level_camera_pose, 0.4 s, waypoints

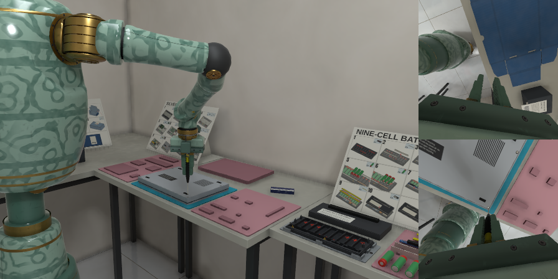R -70 381 1167, 0 100 2, 99 0 -11, 12. L -761 307 1356, 0 100 1, -25 -1 97, 22. Base. Camera 506, 0 22 97, 100 -1 0
R482595542500600502599500489012 L310577589500600501475499597022 B500500500

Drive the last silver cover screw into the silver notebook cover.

R482597542499600502598500522000 L310577589500600500475500597022
